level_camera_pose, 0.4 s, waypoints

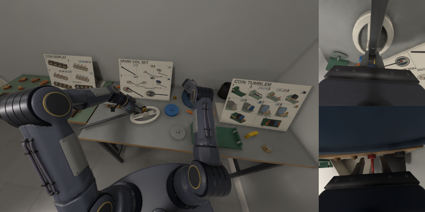R 404 619 608, 84 50 -22, 25 0 97, 44. L -138 564 453, 53 83 17, -33 1 94, 17. Base. Camera 649, 0 76 65, 100 0 0
R601655402584550478525500597044 L466641363553583517467501594017 B500500500

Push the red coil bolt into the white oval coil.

R602656402584550478525500597004 L466641363553583517467501594000
